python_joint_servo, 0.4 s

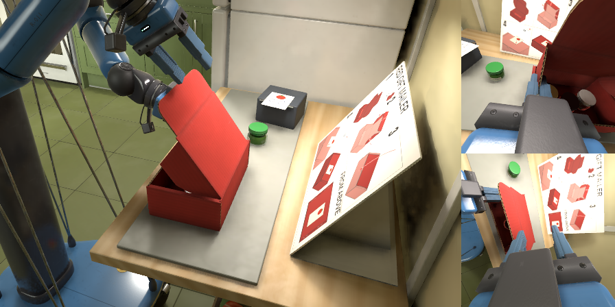R joints -32 -2 137 1 -97 -65, 426 9 299, 51 35 -78, 83 3 56, 54. L joints -39 -30 106 -79 -40 92, 409 135 124, 95 6 -30, 6 -100 0, 6. Torso joints 795. Base. Camera 703 -573 547, -26 79 -56, 94 34 4
right.servo_j([-0.563, -0.038, 2.396, 0.025, -1.688, -1.142])
right.gripper.move(0.054)
left.servo_j([-0.673, -0.522, 1.843, -1.386, -0.706, 1.600])
left.gripper.move(0.006)
torso.move(0.795)
base.move(0.000, 0.000, 0.000)

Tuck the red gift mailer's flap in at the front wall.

right.servo_j([-0.558, -0.024, 2.333, 0.029, -1.664, -1.165])
left.servo_j([-0.670, -0.520, 1.841, -1.375, -0.703, 1.586])
left.gripper.move(0.001)
